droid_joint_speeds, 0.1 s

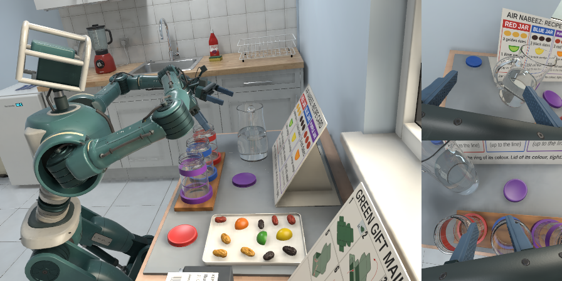R joints 108 16 -84 100 82 -96 89, 468 -5 215, 45 -2 -89, -10 -99 -2, 46. L joints 108 65 -108 96 -62 20 -22, 619 253 216, 74 -56 -36, -60 -80 0, 110. Torso joints 263. Base. Camera 265 -1125 637, 17 90 -39, 96 -24 -12

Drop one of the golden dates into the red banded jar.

[-0.05, 0.75, 0.01, 0.52, 0.26, 0.00, 0.04, 0.68, -0.02, 0.00, -0.01, 0.00, -0.01, -0.02, 0.00, 0.00, 0.009, 0.000, 0.000, 0.00]
